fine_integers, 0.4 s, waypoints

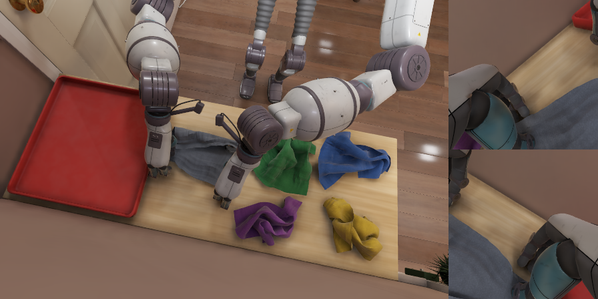R 812 -351 20, -1 0 -100, 99 -14 -1, 30, tips 21 33 153, 30 83 154, 6 83 155. L 864 -162 20, -1 -1 -100, -97 25 1, 30, tips 21 -33 153, 30 -84 155, 6 -84 155. Base. Camera 980 -177 765, -29 -1 -96, -14 99 3
81213,-35140,2036,-23612,-20609,69,2970,2108,3300,15327,2963,8286,15440,583,8336,15468,86403,-16155,2033,19208,-24751,-2,3025,2106,-3288,15330,2994,-8351,15455,587,-8355,15463,0,0,0

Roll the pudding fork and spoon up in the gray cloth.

81230,-35182,1417,-23602,-20536,308,1931,2149,3740,15322,2969,7668,15481,584,7639,15474,86500,-16071,1360,19189,-24814,-116,2018,2122,-3767,15321,3016,-7842,15449,588,-7833,15461,-11,6,-2
